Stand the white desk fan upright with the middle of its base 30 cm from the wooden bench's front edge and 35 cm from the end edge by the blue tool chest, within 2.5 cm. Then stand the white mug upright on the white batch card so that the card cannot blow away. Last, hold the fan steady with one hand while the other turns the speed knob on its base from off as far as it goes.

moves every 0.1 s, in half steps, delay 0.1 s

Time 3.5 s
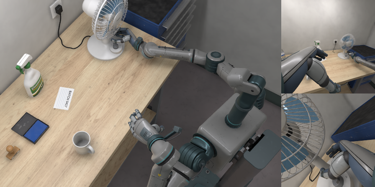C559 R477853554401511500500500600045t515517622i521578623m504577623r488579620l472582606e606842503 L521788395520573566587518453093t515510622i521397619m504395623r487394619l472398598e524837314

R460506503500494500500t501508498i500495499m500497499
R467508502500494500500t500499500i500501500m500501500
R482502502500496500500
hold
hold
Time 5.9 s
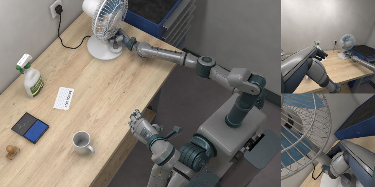C559 R470854554401511496496499600027t515527621i520568623m504569623r488571619l472566608e597842497 L521788395520573566587518453093t515510622i521397619m504395623r487394619l472398598e524837314

R497496452
R496496432t505536483i500471491m500486495l499497500
R496496415t505535482i500471492m500486495r501493498l500496500e524514512
R496498401e519518510
R495502402r500492498e514510505
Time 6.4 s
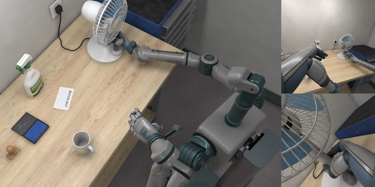C559 R471853541401511497497499600027t513531620i520572624m504574624r488576620l473570608e603843501 L521788395520573566587518453093t515510622i521397619m504395623r487394619l472398598e524837314

R492502403r500493499l499500500
R492500403
R490500398
R492500400i500468491r500493499l500499500
R492500405
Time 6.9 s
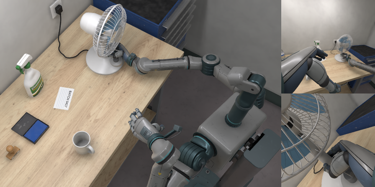C559 R470853521401511497497499600027t513533620i520574624m504575624r488578620l473573608e604844501 L521788395520573565587518453093t515510622i521397619m504395623r487394619l472398598e524837314

R493500424
R495500439t507531484r500493499l499500500
R495502462
R494502480
R496502487499498501500l499498500
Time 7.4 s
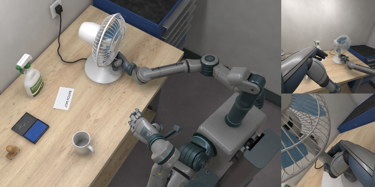C559 R470853513401511496496499600027t513533619i520574624m504575624r488578620l473574608e603844500 L521788395520573566587518453093t515510622i521397619m504395623r487394619l472398598e524837314

R496502487
hold
Rl500497500
hold
hold
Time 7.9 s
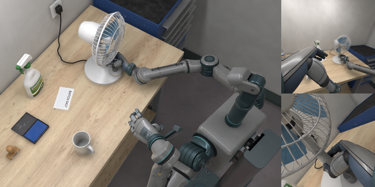C559 R470854513401511496496500600027t514532620i520574624m504574624r487576620l473572608e603844500 L521788395520573566587518453093t515510622i521397619m504395623r487394619l472398598e524837314

hold
hold
hold
Rt504533483l501498500
hold
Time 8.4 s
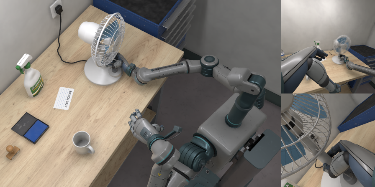C559 R470854512401511496496500600027t514532620i520573624m504574624r487576620l473571608e602844500 L521788395520573566587518453093t515510622i521397619m504395623r487394619l472398598e524837314

hold
hold
hold
hold
hold
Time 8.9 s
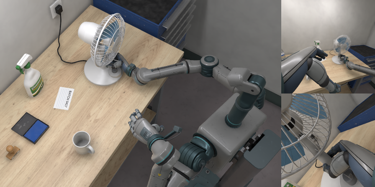C559 R469854511401511496496500600027t514531620i520572624m504573624r487575620l473570608e602844500 L521788395520573566587518453093t515510622i521397619m504395623r487394619l472398598e524837314

hold
R500498497t502520492i500483497m500492498r500497500l500499500
Rt500502499i500499500m500499500r500499500l500501500 L499502499
R501500499t500498500i500502500m500502500r500502500l500502500 L491508497500504494500
R504498499t500497500i500504500m500504500r500505500l500503500 L483518497500510486500
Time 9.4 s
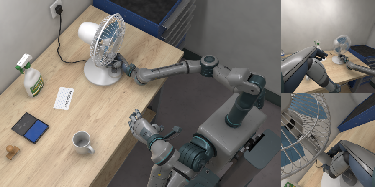C559 R470854511401511495495500600031t514529621i520575624m504575624r487576620l473571608e602844500 L520789395524572565586515451093t515510622i521397619m504395623r487394619l472398598e525838314

R520494500t500490500i500508499m500509499r500509500l500508499e520506511 L469532495498510476500
R538490501t501477501i500519498m501516499r500518500l500518496 L456546493501510470500
R551490505501498499500t501476501i501521497m500521499r500519500l499521494 L445556494514512472500
R554490505503494497500t501480501i501514498m500513499r500512500l499515496 L438562495531512477500
R544494507504484490500i501504499m500505499r500503499 L433560497542512485500e557596516
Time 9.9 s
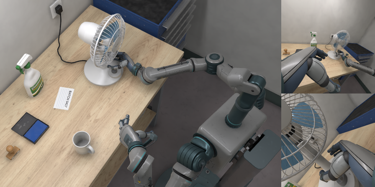C559 R480852512401512494494499600076t514505622i521596621m504596623r487597620l472592603e612844506 L509801393546556569582502443093t515510622i521397619m504395623r487394619l472398598e533853314

R528498508508472483500l500501500 L436556499547510495500e561582518
R520500514511464477500m500499500l500501500 L431562502547498498500e569570515
R519500515511460474500 L422570502544484498500e575560515
R517500514511460472500 L421570498534470497500e570550518
R514500511511460474500 L425566497524462495500e576504482
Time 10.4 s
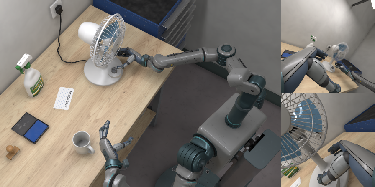C559 R486853514413534466462495592080t515500622i521595621m504595623r487595619l472594602e623831513 L489817394541522588586522454093t515510622i521397619m504395623r487394619l472398598e551871319

R513500510511464477500i500499500 L435560495514460494500e574456447
R513500507508468480500 L446550492501462493500e557440444
R510500507508470480500 L452544492496462493500e541444458
R509500511508472480500 L449546492491458489500e531442463
R510498513507476482500 L449548489486454486500
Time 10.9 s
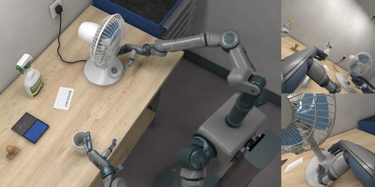C559 R490854515435553446435497576080t515500622i521594621m504595623r487595619l472594602e616801507 L472831392508517598598516489093t515510622i521397619m504395623r487394619l472398598e565858307

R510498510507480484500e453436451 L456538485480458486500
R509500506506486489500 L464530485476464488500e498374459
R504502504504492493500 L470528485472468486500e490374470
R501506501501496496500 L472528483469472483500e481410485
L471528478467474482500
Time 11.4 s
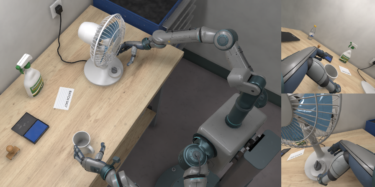C559 R492853517446560441426500568080t515500622i521594621m504595623r487595619l472594602e609792500 L461842388481541589598504519093t515510622i521397619m504395623r487394619l472398598e564829298

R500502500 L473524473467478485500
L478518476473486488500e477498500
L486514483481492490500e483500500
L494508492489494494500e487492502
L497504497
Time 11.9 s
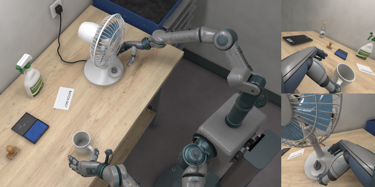C559 R492854517446560441426500568080t515500622i521594621m504595623r487595619l472594602e609792500 L456848382475561575595499532093t515510622i521397619m504395623r487394619l472398598e559827298

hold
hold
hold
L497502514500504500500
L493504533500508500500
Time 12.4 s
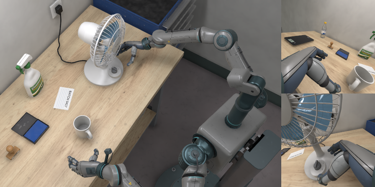C559 R492854517446560441426500568080t515500622i521594621m504595623r487595619l472594602e609792500 L456848383476561575595500531093t515510622i521397619m504395623r487394619l472398598e558827298

L489504548500510500500
L487504560500512500500
L487506562500512500500
L488506555500510500500
L491504544500508500500
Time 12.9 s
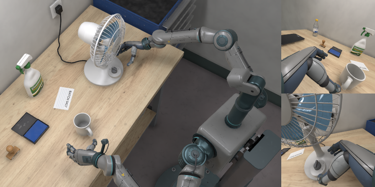C559 R492854517446561441426500568080t515500622i521594621m504595623r487595619l472594602e609792500 L453850398484561577598499521093t515510622i521397619m504395623r487394619l472398598e544826302

L495502531499506501500
L499500516
hold
hold
hold
hold
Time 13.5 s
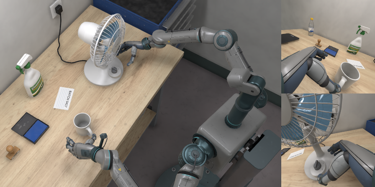C559 R492854517446560441426500568080t515500622i521594621m504595623r487595619l472594602e609792500 L452850402486562577598500518093t515510622i521397619m504395623r487394619l472398598e540826303

L503506520503498500500
L506512540503494500500
L506518554503494500500
L504522557501494501500
L502522549501496501500
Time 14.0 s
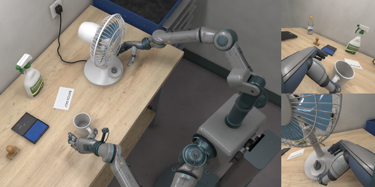C559 R492854517446560441426500568080t515500622i521594621m504595623r487595619l472594602e609792500 L453854412483560578598500522093t515510622i521397619m504395623r487394619l472398598e532827307

L498522540
L495524534500498500500
L493526535
L493524533
L493520527
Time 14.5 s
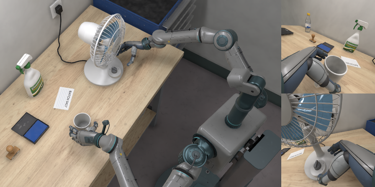C559 R492854517446561441426500568080t515500622i521594621m504595623r487595619l472594602e609792500 L452860422482560578597500523093t515510622i521397619m504395623r487394619l472398598e523827313

L496512516
hold
hold
hold
Lt500495500i500504501m500505500r500505500l500503502
hold
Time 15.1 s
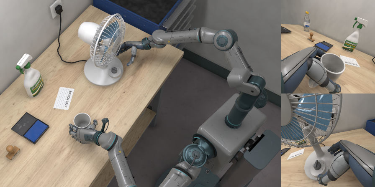C559 R492854517446560441426500568080t515500622i521594621m504595623r487595619l472594602e609792500 L451862424481560578597500523093t515509622i521397619m504396623r487395620l472399599e521827314

Lm500505500r500505500l500503502
Lt500496500m500505500r500504500l500503502
Lt500495500m500505500r500505500l500504502
Li500496499m500505500
Lt500495500m500505500r500504500l500504502
Lt500495500m500505500r500504500l500504502
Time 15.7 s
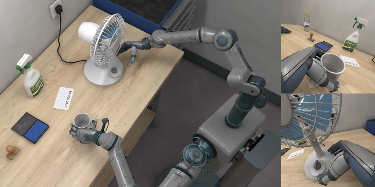C559 R492854517446560441426500568080t515500622i521594621m504595623r487595619l472594602e609792500 L451862424481560578597500523084t515500622i521397619m504406623r488405620l472405602e521827314

Lm500505500r500504500l500504502
Lt500496500m500505500r500504500l500504502
Lt500498500i500502500m500501500r500499500l500499500
Lt500488500i500506502m500503500r500499500
Lt501478499i500511503m500506500
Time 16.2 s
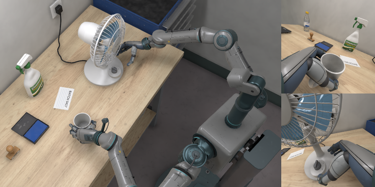C559 R492854517446560441426500568080t515500622i521594621m504595623r487595619l472594602e609792500 L451862424481560578597500523077t515496622i521400620m504408623r488407620l472408603e521827314

Lt501475499i500511503m500508500
L500488500t501477498i500510502m500512499r500501500
L500468500m500513499l500501500
L497454503500502500500
L493450510500504500500t503477497r500501500
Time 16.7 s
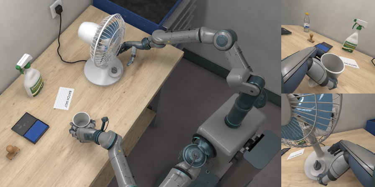C559 R492854517446560441426500568080t515500622i521594621m504595623r487595619l472594602e609792500 L451856424482560578597500523073t514494623i521403621m504408623r488408620l472408603e521827314

L481462529500508500500
L462478553501514501500
L450490571501518501500
L443496578500522500500
L442496583500522500500
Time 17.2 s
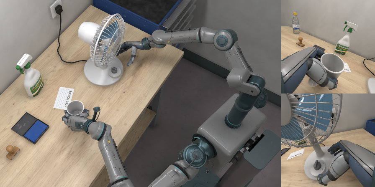C559 R492854517446561441426500568080t515500622i521594621m504595623r487595619l472594602e609792500 L441851439493560580600500509073t515494622i521403621m504408623r488409620l472409603e510823326

L442496583500522500500
L443496581501522501500
L442494583501522501500
L447500574500520500500
L458506560501516501500
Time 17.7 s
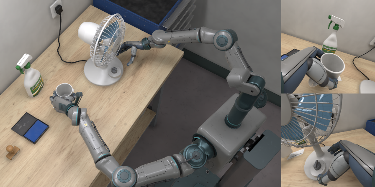C559 R492854517446561441426500568080t515500622i521594621m504595623r487595619l472594602e609792500 L426851461510560579599499487073t515494622i521403621m504408623r488409620l472409603e498819350

L472516537501510501500
L486526514
L496524501
L499512499
hold
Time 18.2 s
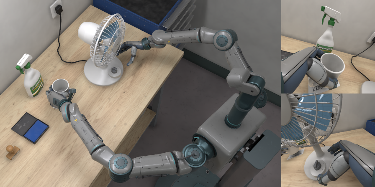C559 R492854517446561441426500568080t515500622i521594621m504595623r487595619l472594602e609792500 L422856466514559579599500483073t515494622i521403621m504408623r488409620l472409603e496821358

hold
hold
L501506499
L501512499
L501516499i499507501e499510499
L501514499e497512500
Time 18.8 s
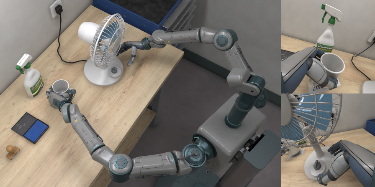C559 R492854517446560441426500568080t515500622i521594621m504595623r487595619l472594602e609792500 L422858467514559579599500483073t515494622i521403621m504408623r488409620l472409603e496822358

L501516499
L501512499
L501506499
hold
hold
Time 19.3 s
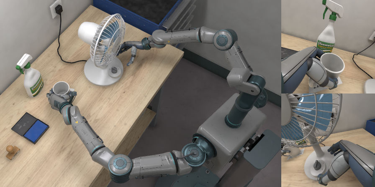C559 R492854517446560441426500568080t515500622i521594621m504595623r487595619l472594602e609792500 L422861466513559579599500483073t516493622i520403621m504407623r488409620l472409603e496823358

L500502500t500489499i500504501m500507500
Lt500501500i500501500m500501500
L500502500t500502500i500498500m500498500r500498500l500498499
Lt500503500i500496499m500495500r500495500l500497499
Lt500509500i500489496m500489500r500489500l500494498
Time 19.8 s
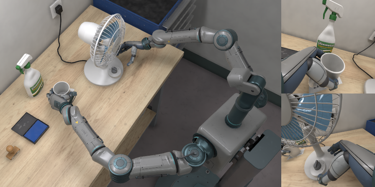C559 R492854517446560441426500568080t515500622i521594621m504595623r487595619l472594602e609792500 L422861466513559579599500483079t516497622i520401620m504405623r488407620l472407602e496823358

L500500497t500514500m500489500r500492500l500494497
L497486486t500510500i501497499m500494500l500494497
L495470473i501503501r500497500
L495458459l500499499
L494452452i500503501m501501500
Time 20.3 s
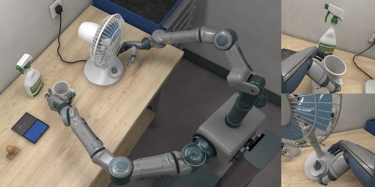C559 R492854517446560441426500568080t515500622i521594621m504595623r487595619l472594602e609792500 L421856461513559579599500483093t515508622i521396619m503396623r488397620l472400599e497822353

L497448458
L504446473
R500500500 L518438501500502500500l500501501
L537434531504504499500i500501500
L559450557511510497500e497494509
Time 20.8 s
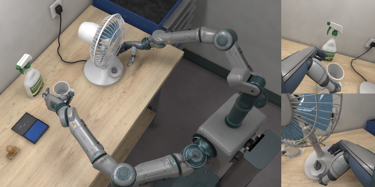C559 R492854517446560441426500568080t515500622i521594621m504595623r487595619l472594602e609792500 L425840458515558580598500482093t515508622i521398619m504397623r488396620l472401600e498818348

L573472574520516494500l500499499e495504514
L580494581523518491500e493510518
L580506581524518493500e493510521
L580524581523518494500e490518530
L576536577521518493500e489528534
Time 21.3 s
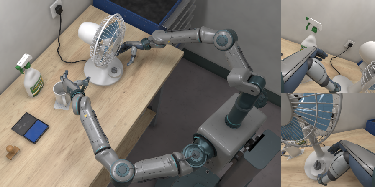C559 R492853517446560441426500568080t515500622i521594621m504595623r487595619l472594602e609792500 L449839482533539586594499465093t515508622i521398619m504397623r488396620l472400599e497820353

L563538564518514493500e495532531
L550536552516512496500
L537528539511510497500
L524520527508506497500
L513508513
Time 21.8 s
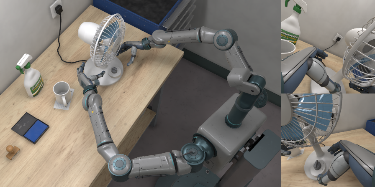C559 R492854517446560441426500568080t515500622i521594621m504595623r487595619l472594602e609792500 L460846493542527587590500457093t515508622i521398619m504397623r488396620l472400599e495829361

hold
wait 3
Ri500501500
Rt500499500i499502500m500492500r500497501
Rt500496500i497505499m500476496r500484500l501491503
Rt500492500i495507498m501452479r502453486l503471502
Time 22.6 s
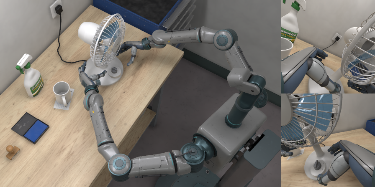C559 R492854517446560441426500568078t515499622i520597621m504586622r487591620l472593603e609792500 L461846493542527587590500457093t515508622i521398619m504397623r488396620l472400599e495829361

Rt501491500i496507498m502454472r503444468l508447486
Rm502466469r503457463l508451471
Rt500497500m500486482r502480474l507468470
Rm501495490l504488479
Rm500498496r501499497
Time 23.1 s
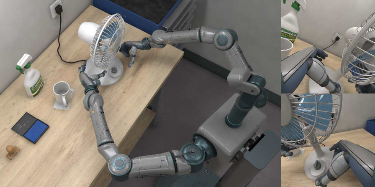C559 R492854517446560441426500568065t515490622i516603619m506537589r491533583l480535579e609792500 L461846493542527587590500457093t515508622i521398619m504397623r488396620l472400599e495829361

Rr500499497l502499496
Rr500498495l501500497
hold
hold
Rr500500499
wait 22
R500502500t500505500i499496501 L507510513506500497500t500496500i500520504m500505500r500504500l500503502
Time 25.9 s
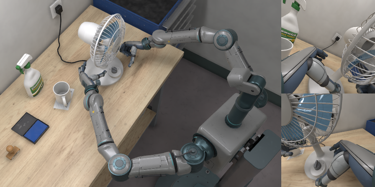C559 R492854517446560441426500568065t515490622i516603619m506536586r491532579l482532570e609792500 L461846493542527587590500457093t515508622i521398619m504397623r488396620l472400599e495829361

Rt500512500i499489503 L516522524511498494500i500522504
L522532535514498494500t499496500m500505500r500504500l500503502
Rt500510500i500492502 L525532541515500493500t499496499m500505500r500504500l500504502
Rt500511500i500490502 L520528537513498493500i500503500m500505500r500504500
Rt500511500i500489502 L516516530508498497500t500496500m500505500r500504500l500504502
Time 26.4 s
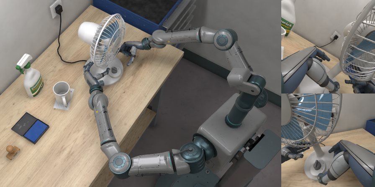C559 R492854517446560441426500568044t515504622i515591622m506536586r491532579l482532570e609792500 L466853502542514590591500458075t515502622i521420623m504404623r488403620l472405602e497841368

Rt500509500i500490501 L516508530t500495500i500502500m500505500r500503500l500504502
Rt500506499 L516508532t500495500i500503500m500505500r500503500l500504502
Rt500505500i499496500 L513504530t500495500i500504500m500505500r500503500l500504502
Rt500499500i500495500r500500499 L512504525t500496500i500506500m500505500r500503500l500504501
Rt501512498i501481498m500499497r500499496l501499498 L506502514t500496500i500507500m499505500r500503500l500504501
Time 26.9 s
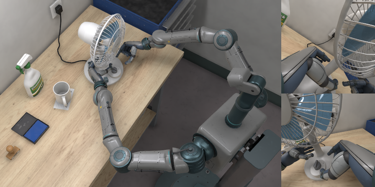C559 R492854517446560441426500568028t515515622i515579623m506536586r491532579l482532570e609792500 L470854510542512590591501458062t515495622i521425623m505412623r488408620l472411604e497841374

R497502497t500501500i500499500m500500501r500500499l500500501 Lt500496500i500507500m499505500r500503500l500503501
R489506489501496499500t501509498i501494499m501500500r500499499l501500500 Lt500496500i500502500m500505500r500503500l500499500
R477512478503490497500t499496501i499510501m500501502r500500501l500501502 Lt500496500m500505500r500503500l500499500
R471518472503488497500 Lt500496500m500505500r500504500l500503501
R468520466503488497500 Lt500495500m500505500
